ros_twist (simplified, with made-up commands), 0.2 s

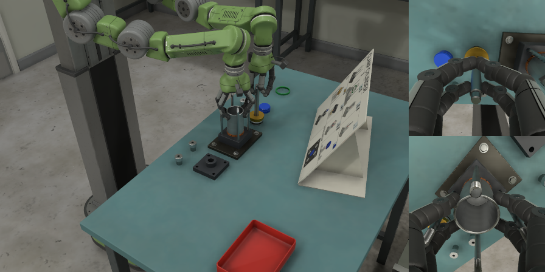R 569 -4 122, 0 0 -100, -71 -71 0, 39, tips 19 -27 146, 18 27 146, -18 26 146, -18 -27 146. L 587 131 135, 0 0 -100, 2 -100 0, 0, tips 18 4 145, 18 -6 145, -18 -13 146, -18 12 145. Base. Camera 1219 -993 935, -49 62 -61, 81 59 -5

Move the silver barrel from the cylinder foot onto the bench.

right_twist: {linear: {x: 0.000, y: 0.000, z: 0.000}, angular: {x: 0.00, y: 0.00, z: 0.00}}
right_gripper: {position: 0.023}
right_thumb: {thumb_x: 0.000, thumb_y: 0.037, thumb_z: -0.018}
right_index: {index_x: 0.000, index_y: -0.045, index_z: -0.028}
right_middle: {middle_x: 0.000, middle_y: -0.045, middle_z: -0.028}
right_ring: {ring_x: 0.000, ring_y: 0.048, ring_z: -0.028}
left_twist: {linear: {x: 0.000, y: 0.000, z: 0.000}, angular: {x: 0.00, y: 0.00, z: 0.00}}
left_gripper: {position: 0.000}
left_thumb: {thumb_x: 0.000, thumb_y: 0.000, thumb_z: 0.000}
left_index: {index_x: 0.000, index_y: 0.000, index_z: 0.000}
left_middle: {middle_x: 0.000, middle_y: 0.000, middle_z: 0.000}
left_ring: {ring_x: 0.000, ring_y: 0.000, ring_z: 0.000}
cmd_vel: {linear: {x: 0.000, y: 0.000}, angular: {z: 0.00}}
